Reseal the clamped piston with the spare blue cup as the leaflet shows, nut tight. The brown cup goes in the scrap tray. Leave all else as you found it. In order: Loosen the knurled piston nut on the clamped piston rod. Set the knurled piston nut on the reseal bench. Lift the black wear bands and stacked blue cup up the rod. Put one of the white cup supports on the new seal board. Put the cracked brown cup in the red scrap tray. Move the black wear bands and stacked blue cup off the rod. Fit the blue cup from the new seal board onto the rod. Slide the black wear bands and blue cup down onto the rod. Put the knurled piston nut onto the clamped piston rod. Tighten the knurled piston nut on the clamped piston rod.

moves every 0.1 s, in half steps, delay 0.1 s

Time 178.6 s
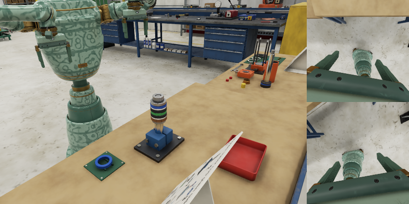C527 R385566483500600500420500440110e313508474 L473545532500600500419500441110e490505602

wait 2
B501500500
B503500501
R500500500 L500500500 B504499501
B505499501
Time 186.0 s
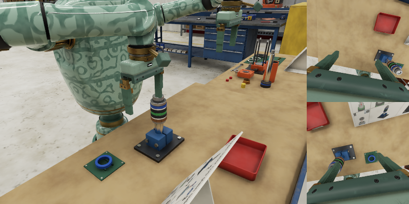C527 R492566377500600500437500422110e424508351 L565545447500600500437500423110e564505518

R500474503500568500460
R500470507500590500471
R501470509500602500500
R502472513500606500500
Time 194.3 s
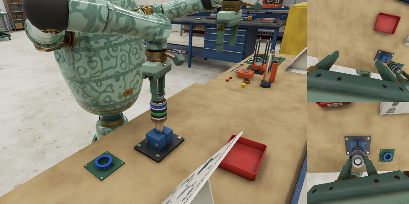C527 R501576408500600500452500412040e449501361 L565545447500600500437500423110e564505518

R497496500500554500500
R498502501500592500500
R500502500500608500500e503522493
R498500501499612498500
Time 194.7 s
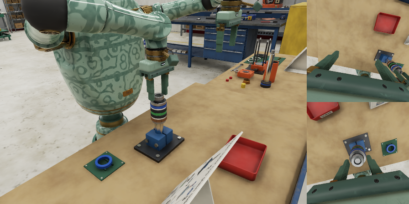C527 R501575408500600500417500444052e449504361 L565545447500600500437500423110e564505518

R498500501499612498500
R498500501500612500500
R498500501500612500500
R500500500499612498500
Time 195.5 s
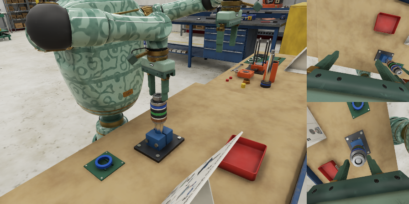C527 R501576408500600500452500588052e449513359 L565545447500600500437500423110e564505518

R498502501500612500500
R500500500500612500500
R500500500500612500500
R498500501499612498500
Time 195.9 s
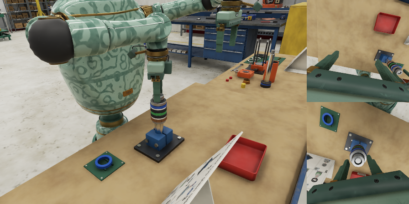C527 R501576408500600500523500597052e449517358 L565546447500600500437500423110e564505518

R498500501499612498500
R498500501500612500500
R500500500500612500500
R501500502499612498500
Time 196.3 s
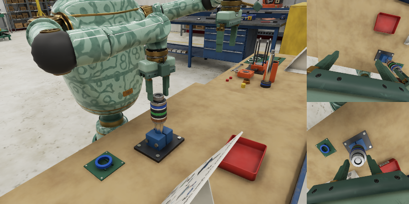C527 R501576408500600501592500539052e449525358 L565545447500600500437500423110e564505518

R500500503499612498500
R498500501500612500500
R498500501500612500500
R500502500500612500500
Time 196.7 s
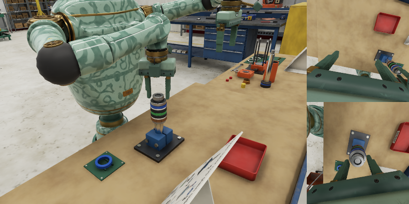C527 R501576408500600500591500458052e449531359 L565545447500600500437500423110e564505518

R500500500499610498500e503540508
R498500501499604498500
R498500501500566500500
R500500500500524500500
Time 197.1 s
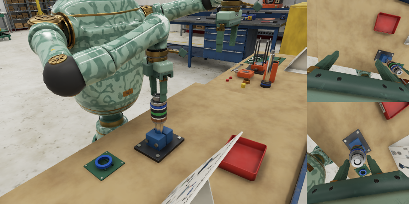C527 R501576408500600500542500409052e450537360 L565546447500600500437500423110e564505518

hold
hold
R498498501500494500460
R498498501500482500460
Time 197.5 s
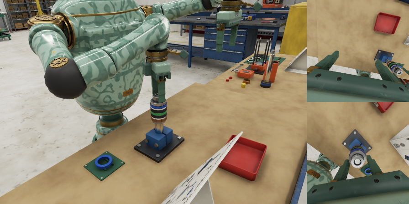C527 R501576408500600500532500405052e450538360 L565545447500600500437500423110e564505518

R498498501500446500460
R500498500500410500500
R500498500500392500500
R499498498500386500500
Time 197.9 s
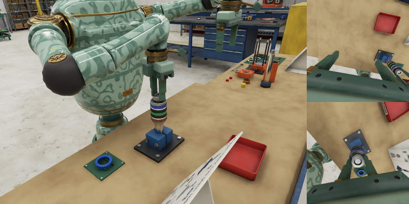C527 R501576408500600500564500423036e449535359 L565545447500600500437500423110e564505518

R499498498498386501500
R499498498498386501500
R499496498498388501500
R499496498498388501500
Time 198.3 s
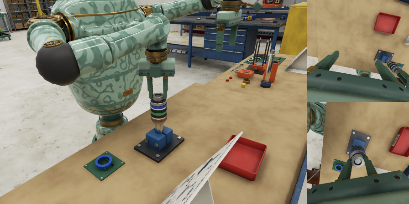C527 R501576409501600501600499506036e449526358 L565545447500600500437500423110e564505518

R499496498498386501500
R500496497498386501500
R500496497498386501500
R500496497498388501500
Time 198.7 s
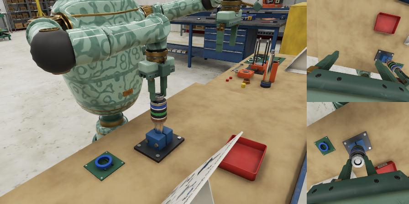C527 R501576409501600501562499578036e448520358 L565545447500600500437500423110e564505518

R500496497497388502500
R500494497497386502500
R500494497498386501500
R502494499497388500500
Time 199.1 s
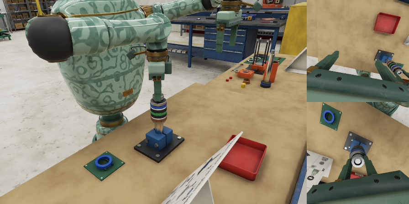C527 R501576409500600501494499600036e448515358 L565545447500600500437500423110e564505518

R502494499497388500500
R502494499498386501500
R502494499498386501500
R500492497500386500500
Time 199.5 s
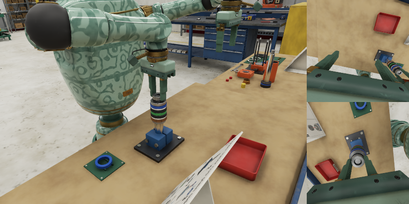C527 R501576408499600500416499555036e449508360 L565545447500600500437500423110e564505518

R500492497500386500500
R499492498500386500500
R500492500500388500500
R500492500498388501500
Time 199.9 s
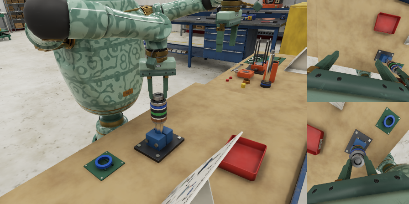C527 R501576408500600500403500474036e449504360 L565545447500600500437500423110e564505518

R499492498498386501500
R499492498498394501500
R499492498498434501500
hold
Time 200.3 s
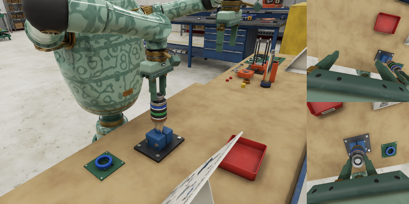C527 R501576409500600500449501414036e449501361 L565545447500600500437500423110e564505518

hold
hold
R499492498498506501516
R499492498498516501500
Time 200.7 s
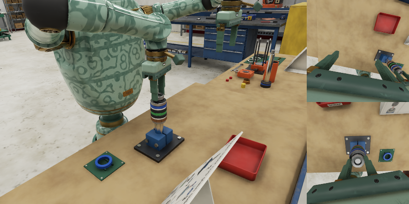C527 R501576408500600500452500412045e449501361 L565545447500600500437500423110e564505518

R499494498500554500500
R500500500500592500500
R500500500500610500500
R498500501499612498500
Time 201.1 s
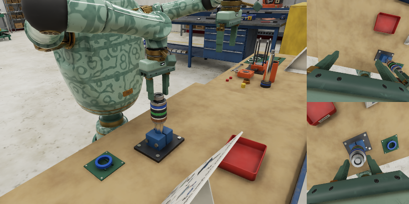C527 R501575408500600500412500453052e449503361 L565546447500600500437500423110e564505518

R498500501499612498500e501524494
R498500501500612500500
R498500501500612500500
R498500501499612498500
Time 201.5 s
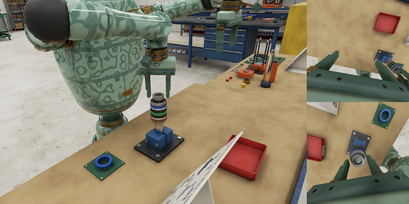C527 R501575408499600500403499523052e449507360 L565545447500600500437500423110e564505518

R498500501499612498500
R498500501500612497500
R500500500500612497500
R500500500500612500500
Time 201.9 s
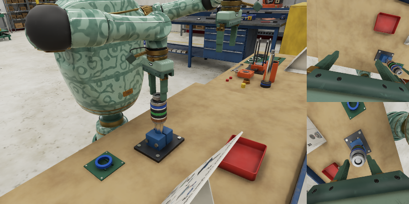C527 R501575408500600500461500592052e448512359 L565545447500600500437500423110e564505518

R498500501500612500500
R498500501500610500500
R498500501499612498500
R500500500499612498500
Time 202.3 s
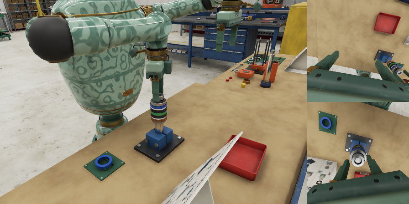C527 R501576408500600500542500591052e449517358 L565545447500600500437500423110e564505518

R500500500500612500500e503534500
R498500501500612500500
R498502501499612498500
R498500501499612498500
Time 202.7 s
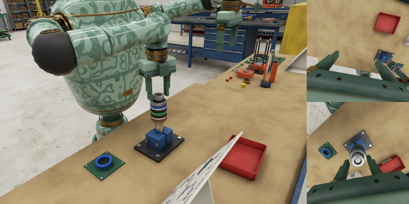C527 R501576408500600500596500530052e449524358 L565545447500600500437500423110e564505518

R500500503500612500500
R500500503500612500500
R500500500500612500500
R500500500499610498500
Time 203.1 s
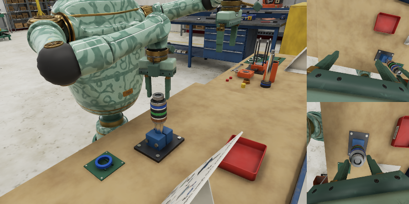C527 R501576408500600500586500449052e449530359 L565545447500600500437500423110e564505518

R498500501499612498500
R498500501500604500500
R498500501500566500500
hold
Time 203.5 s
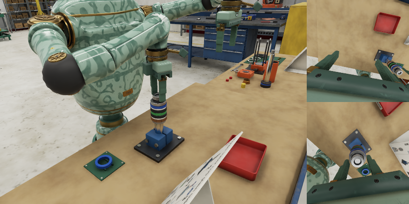C527 R501576408500600500536500407052e450535360 L565545447500600500437500423110e564505518

hold
hold
hold
R500500500500496500460
R500500500500484500460
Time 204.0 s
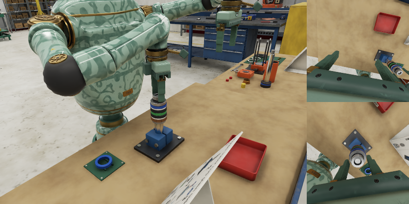C527 R501576408500600500532500405052e450536360 L565545447500600500437500423110e564505518

R500498500500446500460
R500498500500408500490
R499498498500392500490
R499498498500388500490e497472495
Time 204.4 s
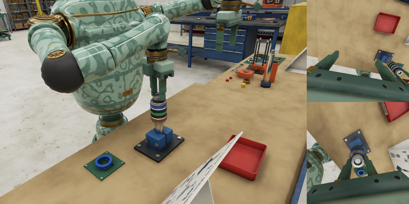C527 R501576408500600500564500423037e449533359 L565545447500600500437500423110e564505518

R499498498500386500500
R499496498498386501500
R499496498498386501500
R500496497498386501500
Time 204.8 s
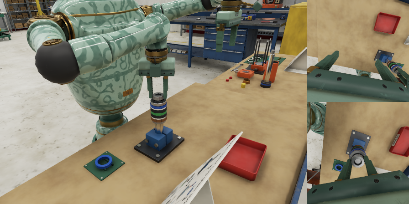C527 R501576409501600500600499506037e449525358 L565545447500600500437500423110e564505518

R500496497500386503500
R500496497498388501500
R500496497498388501500
R500496497498386501500
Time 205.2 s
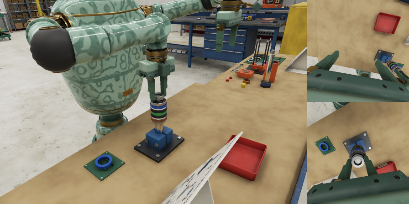C527 R501576409500600501563499578037e448519358 L565545447500600500437500423110e564505518

R500494497498386501500
R500494497498386501500
R502494499497388500500
R502494499499388498500
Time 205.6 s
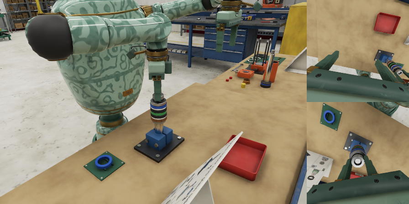C527 R501576409499600501494499600037e448514358 L565545447500600500437500423110e564505518

R502494499500386500500
R502494499498386501500
R502494499500386500500
R502492499500386500500
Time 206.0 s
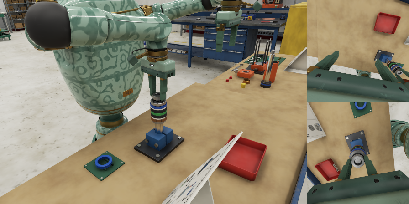C527 R501576408499600500416499555037e449508360 L565545447500600500437500423110e564505518

R500492500500386500500
R500492500500386500500
R500492500498388501500
R500492500498388501500
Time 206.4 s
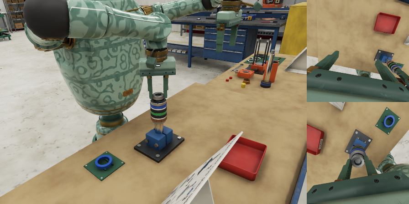C527 R501576408500600500401500484037e449505360 L565545447500600500437500423110e564505518

R499492498498388501500
R499490498498394501500
R499490498498434501500
R499492498498476501500
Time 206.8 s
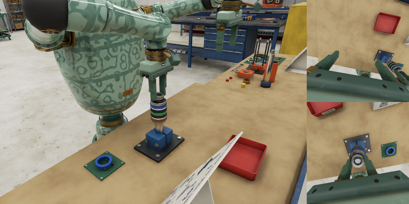C527 R501576409501600500449501414037e449501361 L565546447500600500437500423110e564505518

hold
hold
R499492498498506501515
R499492498498518501500
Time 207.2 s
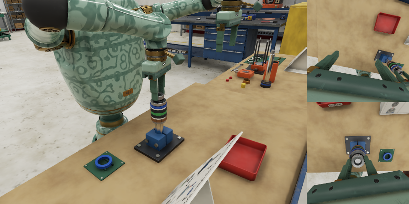C527 R501576409500600500453501412037e449501361 L565545447500600500437500423110e564505518

R497494500498554501500
R498500501500590500500
R500502500500608500500
R500500500499612498500
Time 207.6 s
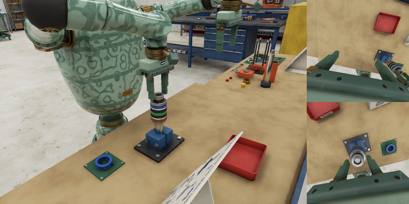C527 R501575408500600500424500435052e449501361 L565545447500600500437500423110e564505518

R498500501499614498500
R498500501500612497500e496526491
R498500501502612499500
R498500501500612500500
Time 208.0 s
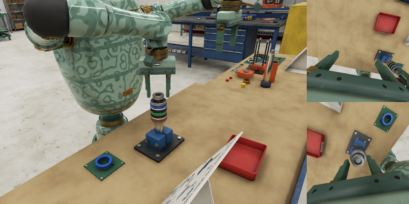C527 R501575408500600500403500523052e448507360 L565545447500600500437500423110e564505518

R500500500499612498500
R500500500499612498500
R498500501500612500500
R498500501500612500500
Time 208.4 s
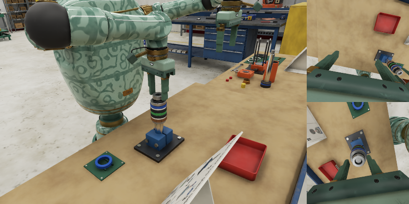C527 R501575408500600500452500588052e449512359 L565545447500600500437500423110e564505518

R498500501499612498500
R498500501499612498500
R500500500499612498500
R500500500499612498500
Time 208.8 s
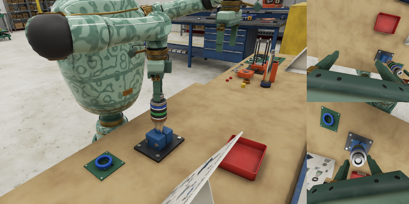C527 R501575408500600500532500595052e448517358 L565545447500600500437500423110e564505518

R500500503500612500500
R498500501500612500500
R500500500499612498500
R498500501499612498500e503538500
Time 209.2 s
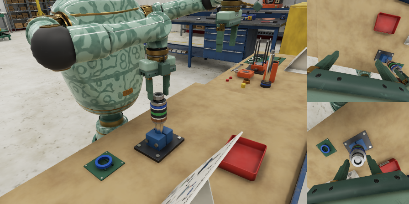C527 R501575408500600500587500549052e449521358 L565545447500600500437500423110e564505518

R498500501499612498500
R500502500500612500500
R500500500500612500500
R500500503500612500500
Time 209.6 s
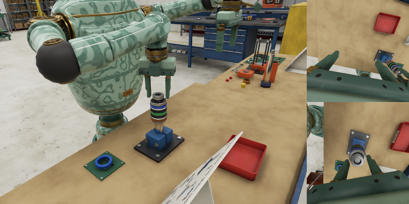C527 R501576408500600500591500458052e449530359 L565545447500600500437500423110e564505518

R500500503499612498500
R498500501499604498500
R498500501500566500500
R498500501500524500500
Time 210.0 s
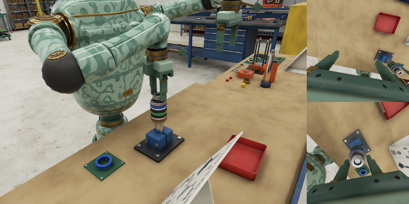C527 R501576408500600500536500407052e450536360 L565545447500600500437500423110e564505518

hold
hold
R500500500500494500460
R500498500500482500460
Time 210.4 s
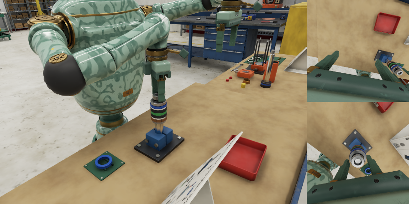C527 R501576408500600500532500405052e450536360 L565545447500600500437500423110e564505518

R500498500500446500460
R499498498500410500490
R499498498500390500490
R499496498500386500490
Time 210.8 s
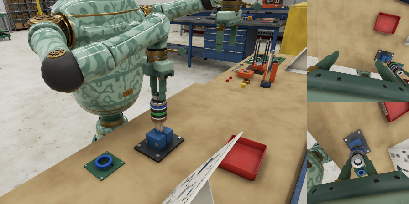C527 R501576409500600500571500430037e449531359 L565545447500600500437500423110e564505518

R499496498498386501500
R499496498498386501500
R499496498498386501500
R500496497500386503500
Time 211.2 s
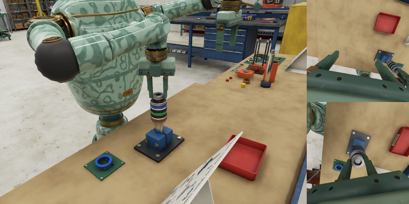C527 R501576409501600501600499506037e449524358 L565545447500600500437500423110e564505518

R500496497500386503500
R500496497498388501500
R500494497497388500500
R500494497497386500500
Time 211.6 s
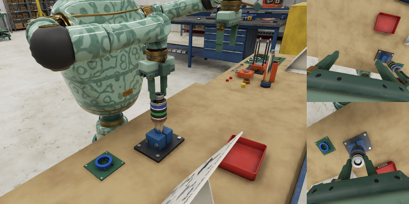C527 R501576409500600501563499578037e448518358 L565545447500600500437500423110e564505518

R500494497498386501500
R502494499498386501500
R502494499497388500500
R502494499499386498500
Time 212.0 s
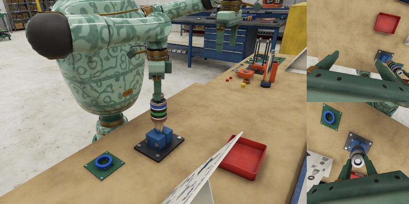C527 R501576408499600501484499599037e449512359 L565545447500600500437500423110e564505518

R502492499500386500500
R502492499500386500500
R502492499500386500500
R502492499500388500500
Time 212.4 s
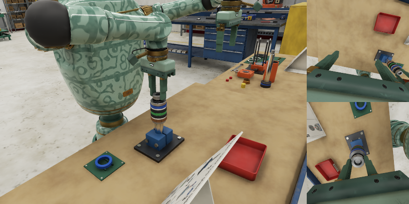C527 R501576408499600500422499563037e449508359 L565545447500600500437500423110e564505518

R500492500500388500500
R500492500500386500500
R500492500500386500500
R500490500498388501500
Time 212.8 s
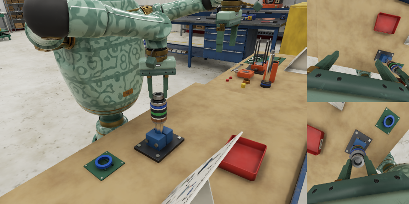C527 R501576408500600500403500474037e449503361 L565545447500600500437500423110e564505518

R500490500498386501500
R500490500498394501500
R499490498498434501500
R499490498498476501500
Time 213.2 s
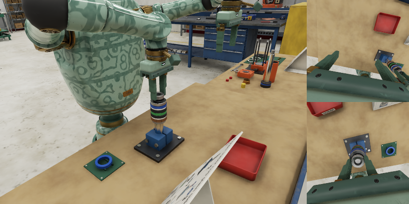C527 R501576408500600500449501414037e449501361 L565545447500600500437500423110e564505518

hold
hold
R499490498498506501515
R499490498498518501500
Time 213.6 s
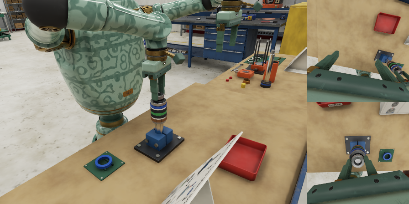C527 R501576408500600500453500412038e449500362 L565545447500600500437500423110e564505518

R497494500500554500500
R498500501499590498500
R498502501499608498500
R498502501500612500500
